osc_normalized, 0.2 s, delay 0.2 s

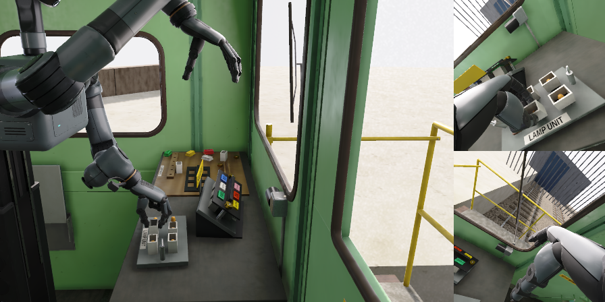R 562 -152 519, 0 0 -100, 100 0 0, 96, tips 17 -13 122, 29 106 123, 6 107 125, -18 107 121. L 381 -71 69, 0 -1 -100, -97 -22 1, 21, tips 16 -27 124, 25 -64 125, 6 -65 124, -13 -42 57. Base. Camera 655 -1095 639, -5 95 -31, 100 6 1

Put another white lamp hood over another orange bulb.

[0.000, 0.000, 0.000, 0.000, 0.000, 0.000, -1.00, 0.000, 0.000, 0.000, 0.000, 0.000, 0.000, 0.000, 0.000, 0.000, 0.000, 0.000, 0.000, 0.002, 0.000, -0.016, 0.000, 0.000, 0.000, 0.87, 0.000, 0.000, 0.000, 0.000, 0.000, 0.000, 0.000, 0.000, 0.000, -0.001, -0.006, 0.001, 0.000, 0.000, 0.000]
